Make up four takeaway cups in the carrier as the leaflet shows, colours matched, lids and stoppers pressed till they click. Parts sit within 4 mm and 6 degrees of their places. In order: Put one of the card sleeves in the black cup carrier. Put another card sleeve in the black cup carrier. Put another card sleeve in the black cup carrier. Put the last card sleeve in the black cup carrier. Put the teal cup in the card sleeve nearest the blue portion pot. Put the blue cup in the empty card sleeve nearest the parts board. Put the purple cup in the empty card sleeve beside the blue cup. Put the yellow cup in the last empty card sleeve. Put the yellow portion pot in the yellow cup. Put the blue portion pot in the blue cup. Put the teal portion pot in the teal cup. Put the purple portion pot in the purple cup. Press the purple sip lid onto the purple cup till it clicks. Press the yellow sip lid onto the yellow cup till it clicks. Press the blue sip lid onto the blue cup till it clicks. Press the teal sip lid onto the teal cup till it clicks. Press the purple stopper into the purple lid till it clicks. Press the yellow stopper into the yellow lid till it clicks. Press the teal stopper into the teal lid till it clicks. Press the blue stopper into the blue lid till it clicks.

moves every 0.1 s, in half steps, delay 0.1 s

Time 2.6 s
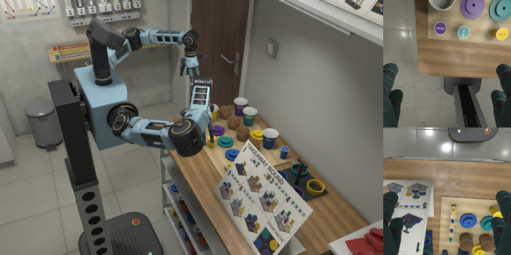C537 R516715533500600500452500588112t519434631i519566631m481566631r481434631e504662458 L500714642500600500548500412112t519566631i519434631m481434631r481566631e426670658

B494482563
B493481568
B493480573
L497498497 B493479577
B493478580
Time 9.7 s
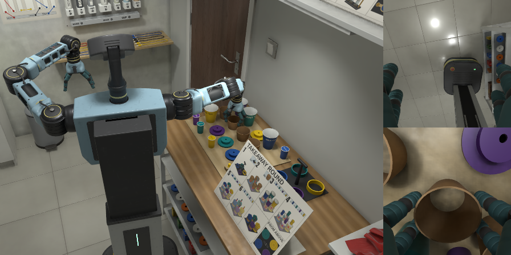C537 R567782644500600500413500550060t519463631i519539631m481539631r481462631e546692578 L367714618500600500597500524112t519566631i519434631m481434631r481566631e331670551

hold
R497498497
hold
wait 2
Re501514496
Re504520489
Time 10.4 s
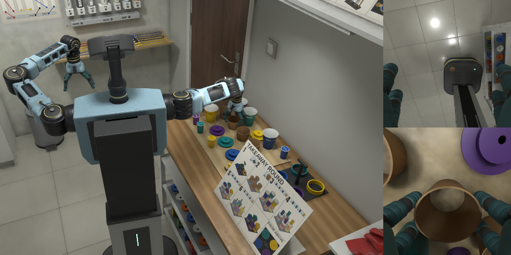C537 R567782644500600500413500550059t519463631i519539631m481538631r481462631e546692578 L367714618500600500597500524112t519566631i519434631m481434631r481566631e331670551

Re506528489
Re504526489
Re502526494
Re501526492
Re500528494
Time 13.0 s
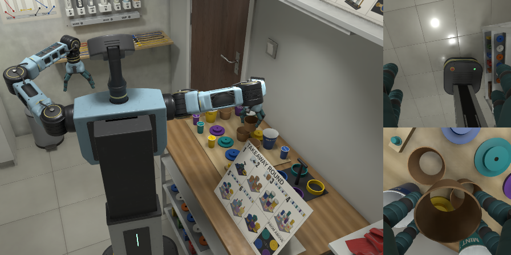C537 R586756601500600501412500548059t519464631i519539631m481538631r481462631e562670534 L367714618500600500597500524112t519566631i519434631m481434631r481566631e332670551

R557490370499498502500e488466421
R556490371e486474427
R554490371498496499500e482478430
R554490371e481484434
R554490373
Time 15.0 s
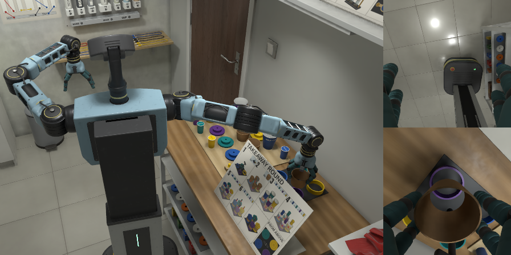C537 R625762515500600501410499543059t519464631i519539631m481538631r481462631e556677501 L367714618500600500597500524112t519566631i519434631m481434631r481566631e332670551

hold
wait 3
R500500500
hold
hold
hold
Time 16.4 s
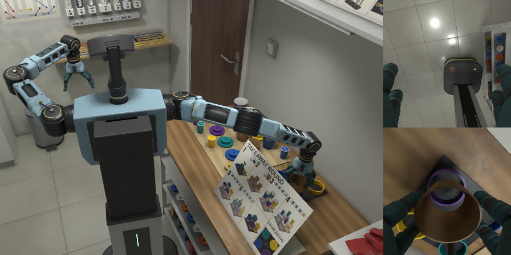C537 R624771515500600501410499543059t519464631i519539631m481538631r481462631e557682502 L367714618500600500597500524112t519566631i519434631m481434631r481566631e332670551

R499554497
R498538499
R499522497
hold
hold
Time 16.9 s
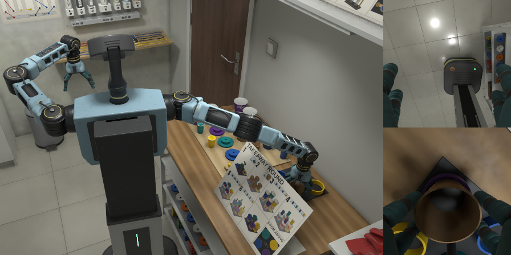C537 R624782515499600501410499543059t519464631i519539631m481538631r481462631e558691506 L367714618500600500597500524112t519566631i519434631m481434631r481566631e332670551

hold
R498498499t500502500i500498500m500498500
Rt500501500i500499500m500499500r500501500
Rt500499500i500501500m500501500r500499500
R499498497t500497500i500503500m500503500r500496500
Rt500495500i500505500m500505500r500494500
Rt500483500i500516500m500517500r500484500
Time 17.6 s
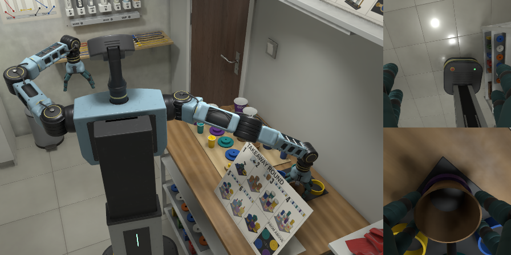C537 R624783515500600501410499543065t519461631i519541631m481541631r481459631e558691506 L367714618500600500597500524112t519566631i519434631m481434631r481566631e332670551

Rt500479500i500522500m500522500r500478500
Rt500481500
Rr500489499
hold
hold
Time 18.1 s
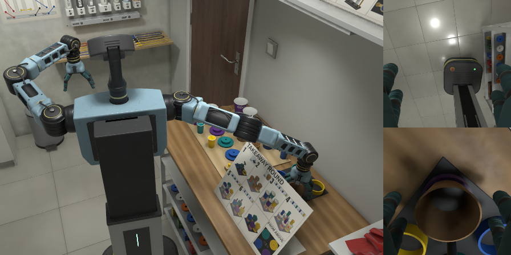C537 R624783515500600501410499543110t519437632i519563631m481563631r481438631e558691506 L367714618500600500597500524112t519566631i519434631m481434631r481566631e332670551

hold
R499492497
R499472497
R499444497e494464481
R497412497e490442473 Le500500500
R496388499e486426474
R494374506e481418476
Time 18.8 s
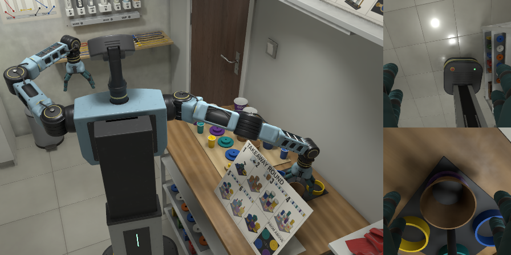C537 R624775515500600500410500543110t519437632i519563631m481563631r481437631e557685503 L367714618500600500597500524112t519566631i519434631m481434631r481566631e332670551

R488376521502498501500e483422483
R476400551502494501500e482428491
R461430580502488501500e489438502
R450462605501484503500e494456511
R443482618501480503500
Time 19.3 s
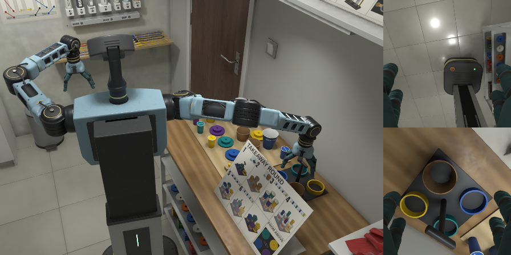C537 R621752522501600500409500540110t519437632i519563631m481563631r481437631e553669500 L367714618500600500597500524112t519566631i519434631m481434631r481566631e332670551

R442494622501478503500
R440500621502476501500
R442504622502474501500e514490537
R441510619502474501500e518500540
R443514620502474501500e521506548
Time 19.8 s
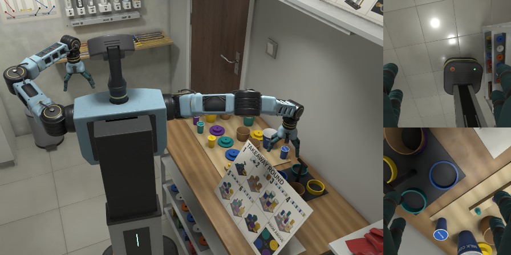C537 R609750548500600500403500525110t519437632i519563631m481563631r481437631e555662506 L367714618500600500597500524112t519566631i519434631m481434631r481566631e332670551

R443520618502474501500e523510555
R443522618502472501500e523516559
R441524617500472500500e524524564
R441522617500474500500
R441522617502476501500
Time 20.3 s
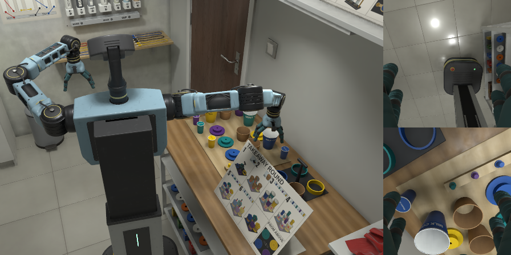C537 R596755577500600500400500503110t519437632i519563631m481563631r481437631e560666520 L367714618500600500597500524112t519566631i519434631m481434631r481566631e332670551

R443522618502476501500
R443522618503476499500
R443522618503478499500
R444526616503480499500
R447538606502482501500
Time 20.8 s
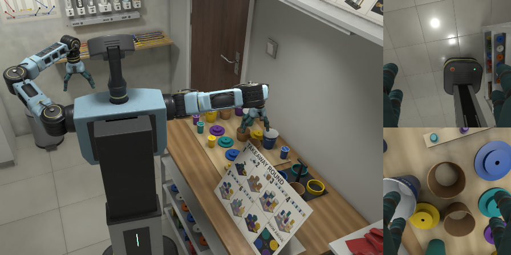C537 R585760600500600499401500487110t519437632i519563631m481563631r481437631e563672534 L367714618500600500597500524112t519566631i519434631m481434631r481566631e332670551

R454552592500486500500
R470560561
R482556532503496499500
R495538509
R498516499
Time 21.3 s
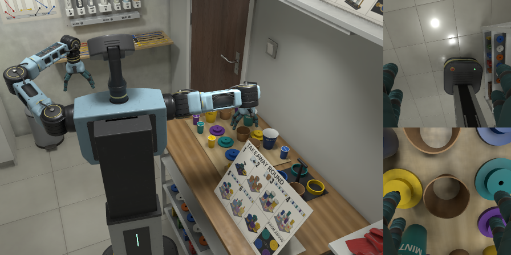C537 R577771618499600499403499478110t519437632i519563631m481563631r481437631e562683550 L367714619500600500597500524112t519566631i519434631m481434631r481566631e332670551

R499502497
hold
hold
R501522498t500505500i500495500m500494500r500506500
R501544496t500511500i500489500m500488500r500512500
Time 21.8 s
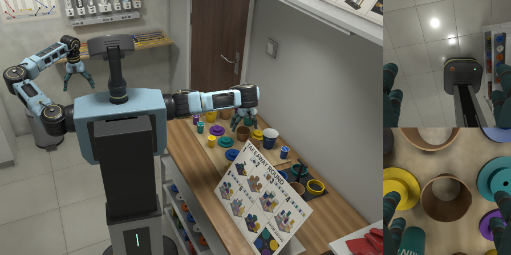C537 R577773619500600500403500477110t519437632i519563631m481563631r481438631e561684551 L367714618500600500597500524112t519566631i519434631m481434631r481566631e332670551

R501552496i500489500m500489500r500512500
R499542496t500510499i500489499m500489499r500511499
R499524497501500498500t500510500i500490500m500489500r500511500
Rt500510500i500489500m500489500r500512500
Rt500511500i500488500m500488500r500512500
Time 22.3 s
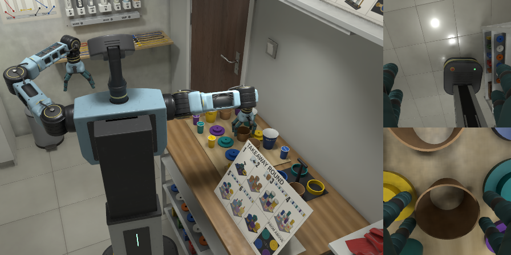C537 R577782618499600500403499477080t519452631i519549631m481548631r481453631e560688554 L367714619500600500597500524112t519566631i519434631m481434631r481566631e332670551

Rt500509500i500489500m500496500r500505500
Rt500504500i500496500m500495500r500505500
Rt500500499m500499500r500501500
R499492497t500501500i500497500m500496500r500504500
R499470497
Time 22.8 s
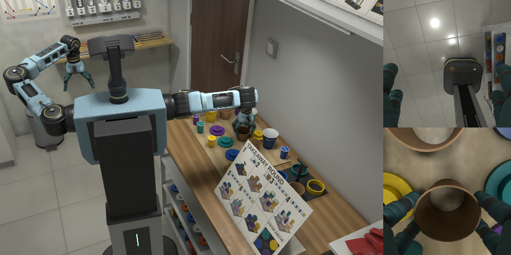C537 R577782618500600500403500477061t519462631i519539631m481539631r481462631e560688554 L367714618500600500597500524112t519566631i519434631m481434631r481566631e332670551

R502442494500498500500t500502500m500497500
R512412483500494500500
R526394469500490500500
R543388452500482500500e511454438
R557398435500474500500e509460433
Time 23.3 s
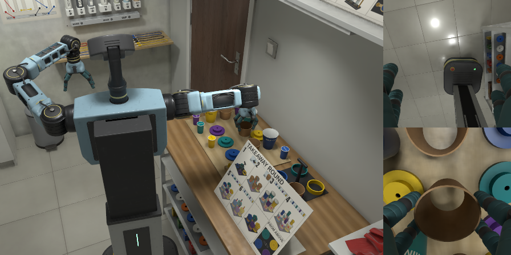C537 R579770616500600500403500475060t519462631i519539631m481538631r481463631e562682549 L367714619500600500597500524112t519566631i519434631m481434631r481566631e332670551

R568422422499466502500
R577446415499458502500
R578462413497454501500
R576468417498454499500
R574470418498454499500
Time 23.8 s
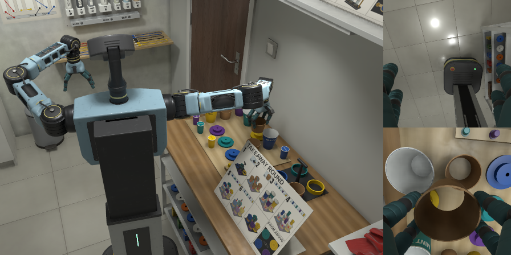C537 R595753599500600500415500448060t519462631i519539631m481538631r481463631e563673533 L367714618500600500597500524112t519566631i519434631m481434631r481566631e332670551

R574470418500454500500
R574472416500452500500
R578470413500452500500
R580470412499454497500e500508477
R578470413499460497500
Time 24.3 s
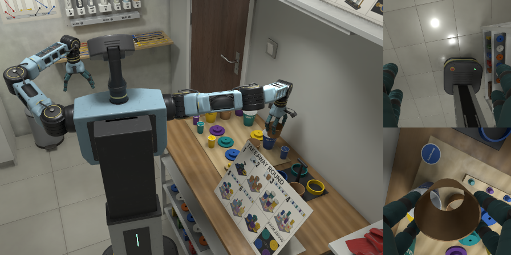C537 R612747582499600500438500422060t519462631i519539631m481538631r481463631e562671526 L367714618500600500597500524112t519566631i519434631m481434631r481566631e332670551

R567474426501468498500
R551480442500478500500
R527488465
hold
hold
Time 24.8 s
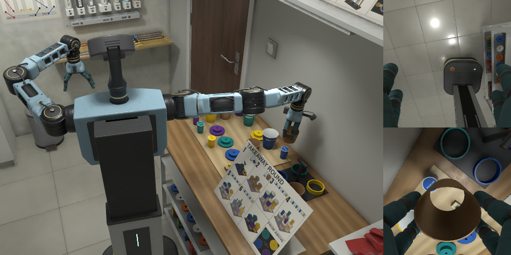C537 R624743569499600500453500412060t519462631i519539631m481538631r481463631e563673525 L367714618500600500597500524112t519566631i519434631m481434631r481566631e332670551

R499498497499500497500
hold
hold
B499499500
B492497500
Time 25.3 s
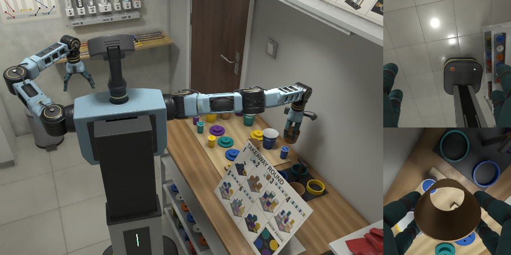C537 R624743569500600500454500411060t519462631i519539631m481538631r481463631e563673525 L367714618500600500597500524112t519566631i519434631m481434631r481566631e332670551

B479492500
B465487500
B454483500
B446480500
B442478500
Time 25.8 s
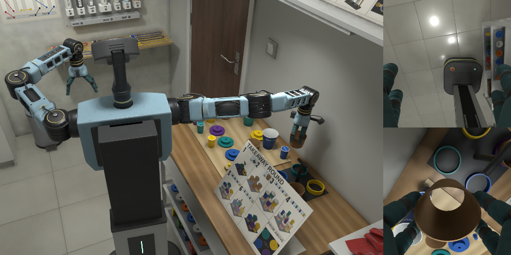C537 R633743555500600500454500411060t519462631i519539631m481538631r481463631e574673508 L376714604500600500597500524112t519566631i519434631m481434631r481566631e342670534

B442478500
B447480499
B454483499
B465487500
B478492500
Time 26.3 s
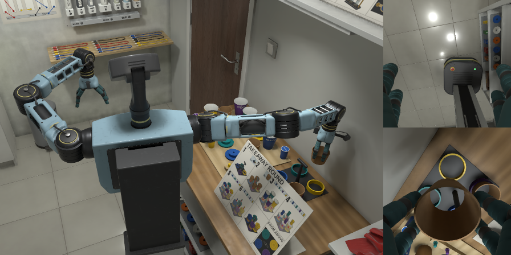C537 R650743530500600500454500411060t519462631i519539631m481538631r481463631e589673486 L394714580500600500597500523112t519566631i519434631m481434631r481566631e358670512

hold
hold
hold
hold
hold
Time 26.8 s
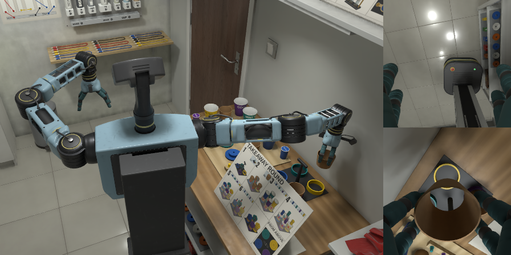C537 R652743528500600500454500411060t519462631i519539631m481538631r481463631e590673484 L395715578500600500597500523112t519566631i519434631m481434631r481566631e360670510

hold
hold
hold
hold
hold
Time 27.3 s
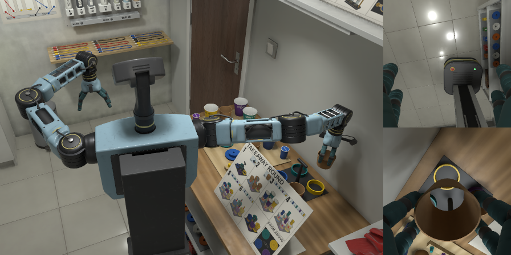C537 R652743527500600500454500411060t519462631i519539631m481538631r481463631e590673484 L395714577500600500597500523112t519566631i519434631m481434631r481566631e360670510

hold
hold
hold
Re499486510
Re498478516
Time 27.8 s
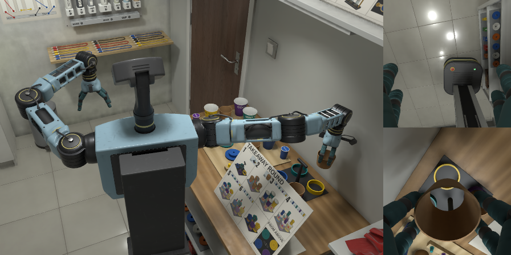C537 R652743527500600500454500411060t519462631i519539631m481538631r481463631e590672484 L395714577500600500597500523112t519566631i519434631m481434631r481566631e360670510

Re496470522
Re495474520
hold
hold
hold
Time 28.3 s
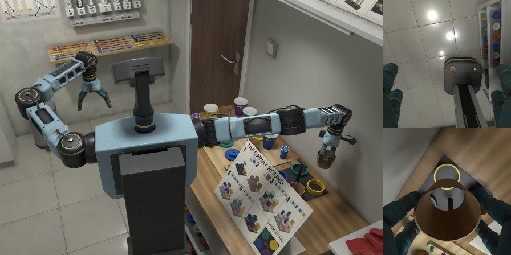C537 R652743528500600500454500411060t519462631i519539631m481538631r481463631e590668487 L395714578500600500597500523112t519566631i519434631m481434631r481566631e360670510

hold
R499516497
R497536497
R496560499
R498576499
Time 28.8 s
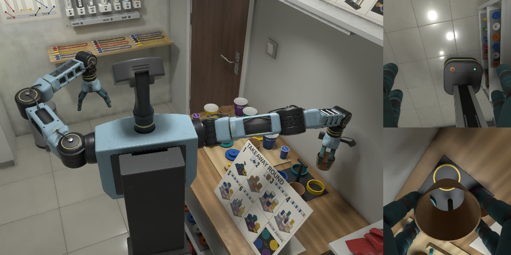C537 R652748527500600500454500411060t519462631i519539631m481538631r481463631e590670488 L395714577500600500597500523112t519566631i519434631m481434631r481566631e360670510

R498594499
R499604497500500500500
R497608497
R499602497
R499590497
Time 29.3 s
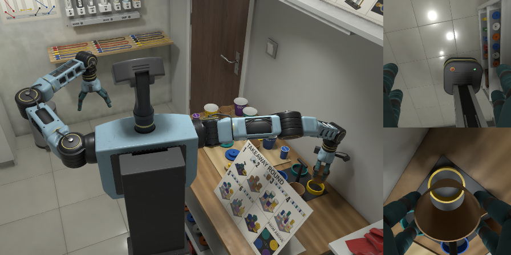C537 R652768527499600500454499411060t519462631i519539631m481538631r481463631e591678494 L395714578500600500597500523112t519566631i519434631m481434631r481566631e360670510

R498574499
R498554499
R501538498
R501520498
hold
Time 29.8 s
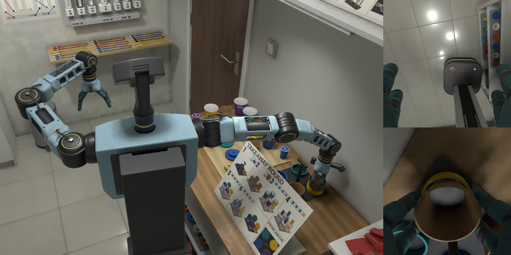C537 R652783528500600500454500411060t519462631i519539631m481538631r481463631e591688504 L395714578500600500597500523112t519566631i519434631m481434631r481566631e360670510

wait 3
Rt500501500m500498500r500502500
Ri500499500m500499500r500501500
Rt500499500i500501500m500501500r500499500
Rt500496500i500504500m500503500r500497500
Rt500494500i500505500m500505500r500494500
Rt500484500i500516500m500516500r500483500
Rt500480500i500521500m500522500r500477500
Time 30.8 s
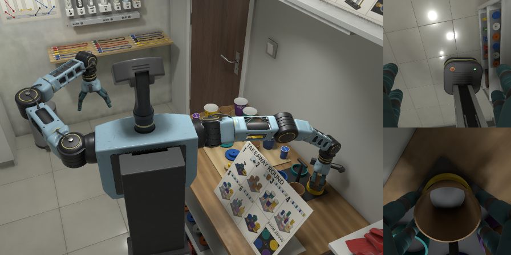C537 R652783528500600500454500411066t519459631i519542631m481541631r481460631e591688504 L395714578500600500597500523112t519566631i519434631m481434631r481566631e360670510

Rt500482500
hold
Ri500504499
hold
R497496497
R497492497
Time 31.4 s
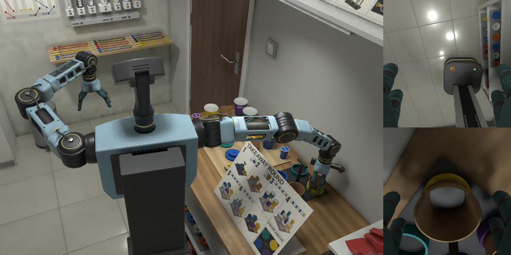C537 R652783528500600500454500411110t519436631i519563631m481563631r481437631e591688504 L395714578500600500597500523112t519566631i519434631m481434631r481566631e360670510

R497470497e503478486 Le503500503
R497444497
R499410497
R498384499
R492370506502498501500
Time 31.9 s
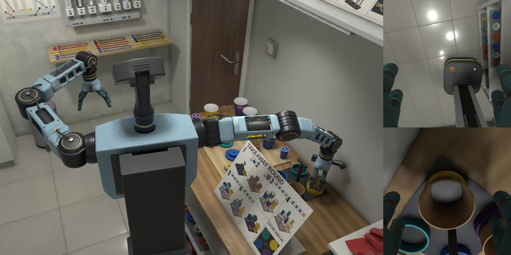C537 R652775528500600499454500411110t519436631i519563631m481563631r481437631e591682499 L395714578500600500597500523112t519566631i519434631m481434631r481566631e360670510

R480372514502496501500
R456398540499488502500
R433430563499480502500
R415464584499472502500
R406484592501466503500
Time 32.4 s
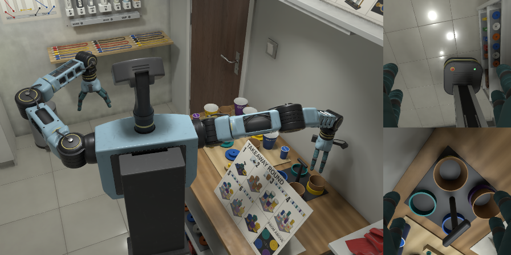C537 R646752534501600499459500409110t519436631i519563631m481563631r481437631e590667491 L395714577500600500597500523112t519566631i519434631m481434631r481566631e360670510

R403496595501462503500
R403498595501460503500e502506520
R401500594502456501500e504514525
R403502595502456501500e506524532
R404514591502456501500
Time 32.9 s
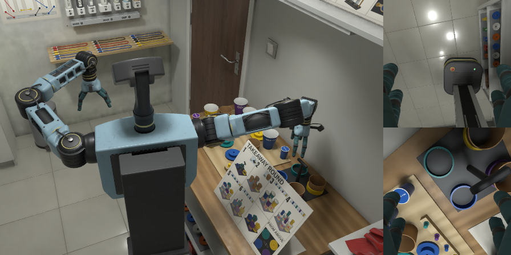C537 R626750554501600499486499401110t519436631i519563631m481563631r481437631e589665494 L395714578500600500597500523112t519566631i519434631m481434631r481566631e360670510

R406528592501458503500
R407540590501458503500
R409544589502460501500
R409544589502462501500
R410546587502466501500
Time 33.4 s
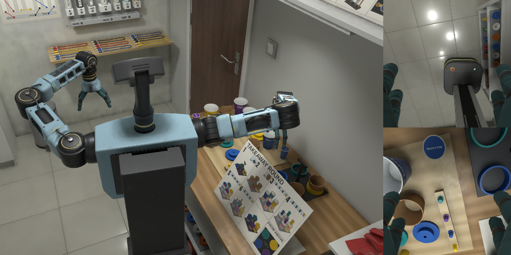C537 R606756575500600499518499402110t519436631i519563631m481563631r481437631e590674505 L395714578500600500597500523112t519566631i519434631m481434631r481566631e360670510

R416552581502472501500
R426560571503478499500
R443562552503484499500
R463556533503490499500
R480536514
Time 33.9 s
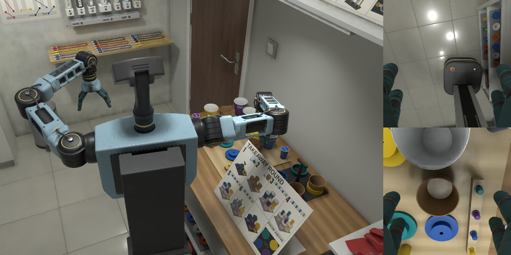C537 R589768592500600499538499407110t519436631i519563631m481563631r481437631e586691518 L395714578500600500597500523112t519566631i519434631m481434631r481566631e359670510

hold
hold
hold
hold
hold
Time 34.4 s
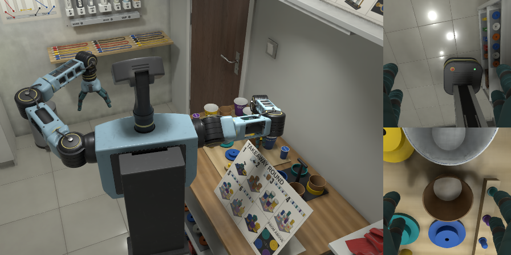C537 R587773594500600500540500408110t519436631i519563631m481563631r481437631e585695520 L395714577500600500597500523112t519566631i519434631m481434631r481566631e359670510

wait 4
R499522496t500511500i500488500m500489500r500512500
R502544494
R502554494t500510500i500488500m500490500r500511500
R501544496t500510499i500489499m500490499r500510499
R499526497t500510500i500488500m500490500r500511500
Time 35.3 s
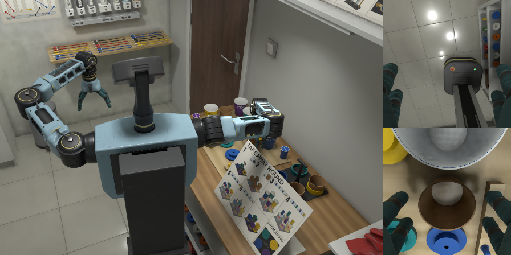C537 R587780593500600500540500408086t519448632i519551631m481552632r481449631e583698522 L395714578500600500597500523112t519566631i519434631m481434631r481566631e359670510

Rt500511500i500488500m500489500r500511500
Rt500511500i500494500m500489500r500511500
Rt500504500i500495500m500491500r500505500
Rt500504500i500496500m500496500r500505500
R499494497t500502500r500503500
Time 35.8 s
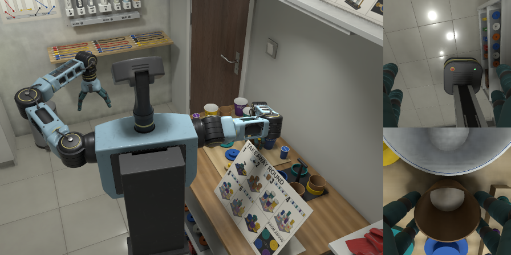C537 R587782593500600500540500408061t519462631i519539631m481539632r481461631e583699522 L395714577500600500597500523112t519566631i519434631m481434631r481566631e359670510

R499472497
R499446497
R499412497
R502390494500498500500
R519382481500494500500
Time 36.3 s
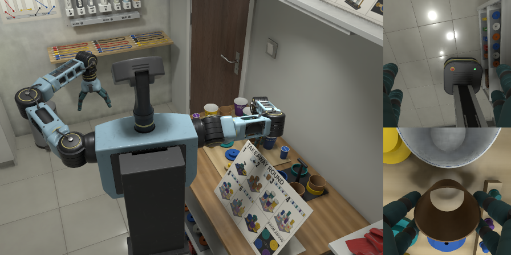C537 R587772593500600500540500408060t519462631i519538631m481539632r481461631e585695520 L395714578500600500597500523112t519566631i519434631m481434631r481566631e359670510

R542392466500488500500
R568426446497478501500
R589462430497470501500
R600496421497464501500
R605516420500460500500
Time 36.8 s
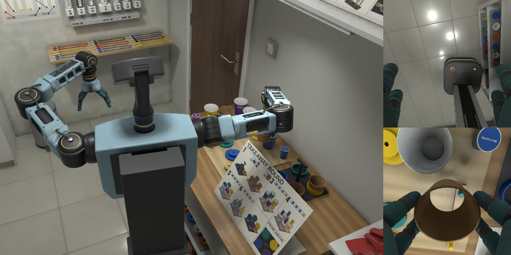C537 R602756583500600500554500416060t519462631i519538631m481539632r481461631e589680510 L395714577500600500597500523112t519566631i519434631m481434631r481566631e360670510

R605526420500456500500
R603530420500456500500
R602532422501456498500
R600534421501458498500
R596542426499462497500
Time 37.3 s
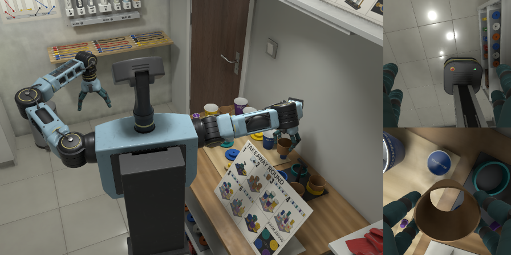C537 R624763566500600501578501438060t519462631i519538631m481539632r481461631e590675505 L395714578500600500597500523112t519566631i519434631m481434631r481566631e359670510

R588546431499468497500
R571544444499476497500
R551534457501484498500
R530520475
hold
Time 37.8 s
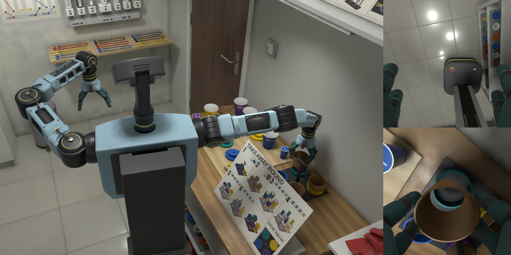C537 R638771556500600500587500451060t519462631i519538631m481539632r481461631e590680507 L395714578500600500597500523112t519566631i519434631m481434631r481566631e360670510

R502500494
hold
hold
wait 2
R499514497
R501530498
